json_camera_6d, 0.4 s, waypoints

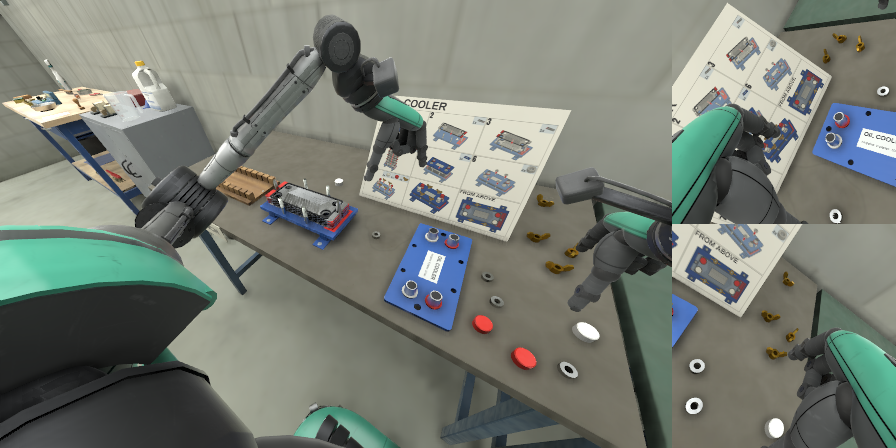R 356 69 324, 9 71 70, 63 -58 51, 71, tips 15 -11 123, 16 106 124, 6 44 75, -10 40 66, -22 40 59. L 117 -107 427, 7 73 68, -94 28 -20, 71, tips 15 12 123, 15 -104 124, 6 -43 75, -10 -40 66, -22 -39 60. Base. Head 34 37. Camera 1297, -7 -73 -68
{"right": {"position": [0.356, 0.069, 0.324], "rotation": [-0.769, -0.398, 0.499, 0.633, -0.582, 0.511], "gripper": 0.071, "thumb": [0.015, -0.011, 0.123], "index": [0.016, 0.106, 0.124], "middle": [0.006, 0.044, 0.075], "ring": [-0.010, 0.040, 0.066], "little": [-0.022, 0.040, 0.059]}, "left": {"position": [0.117, -0.107, 0.427], "rotation": [0.335, 0.623, -0.707, -0.939, 0.280, -0.198], "gripper": 0.071, "thumb": [0.015, 0.012, 0.123], "index": [0.015, -0.104, 0.124], "middle": [0.006, -0.043, 0.075], "ring": [-0.010, -0.040, 0.066], "little": [-0.022, -0.039, 0.060]}, "base": [0.000, 0.000, 0.000], "head": [0.591, 0.646]}

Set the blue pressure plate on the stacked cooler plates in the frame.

{"right": {"position": [0.344, 0.069, 0.326], "rotation": [-0.796, -0.374, 0.476, 0.599, -0.598, 0.533], "gripper": 0.068, "thumb": [0.015, -0.008, 0.124], "index": [0.016, 0.103, 0.125], "middle": [0.006, 0.044, 0.074], "ring": [-0.010, 0.040, 0.066], "little": [-0.022, 0.040, 0.059]}, "left": {"position": [0.125, -0.103, 0.432], "rotation": [0.293, 0.635, -0.715, -0.953, 0.252, -0.167], "gripper": 0.066, "thumb": [0.015, 0.008, 0.124], "index": [0.015, -0.102, 0.125], "middle": [0.006, -0.043, 0.075], "ring": [-0.010, -0.040, 0.066], "little": [-0.021, -0.039, 0.059]}, "base": [0.000, 0.000, 0.000], "head": [0.591, 0.646]}
